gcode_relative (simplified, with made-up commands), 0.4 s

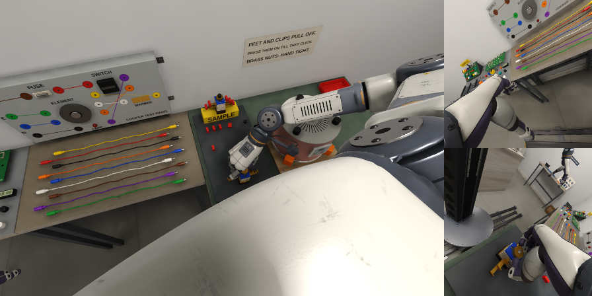R 307 -259 851, 0 0 -100, -10 99 0, 17, tips 17 24 106, 17 70 108, 6 44 74, -10 40 66, -22 39 60. L 319 379 932, 0 0 -100, -100 0 0, 96, tips 15 12 123, 21 -106 124, 4 -106 125, -13 -107 122, -28 -104 102. Base. Head -34 60. Camera 105 -37 1524, 41 -28 -87, -56 -83 0

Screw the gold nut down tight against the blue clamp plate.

T1 G91 G1 X-1.7 Y2.1 Z0.0 A0.6 B-0.1 C46.5 S17.4
